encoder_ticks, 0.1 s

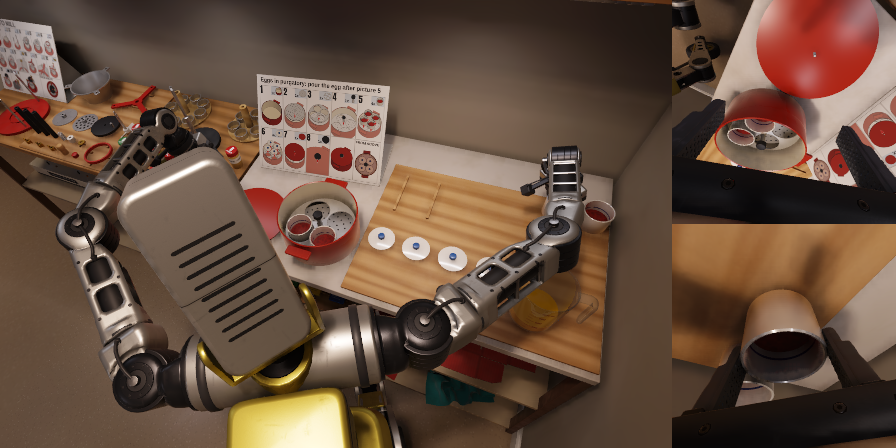R joints 88 68 -107 41 -92 64 -127, 433 -713 64, 8 -33 -94, 97 24 0, 73. L joints 107 28 -106 55 124 -88 -75, 567 174 230, -6 -31 -95, 98 -18 0, 110. Torso joints 378. Base. Camera -163 -129 964, 59 2 -81, -12 -99 -12
3051,2823,825,2515,1000,2779,603,73,3270,2367,847,2676,3463,1044,1200,110,378,0,0,2048

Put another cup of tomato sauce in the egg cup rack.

3138,2850,834,2566,946,2857,615,63,3270,2368,847,2675,3463,1044,1200,110,378,0,0,2048
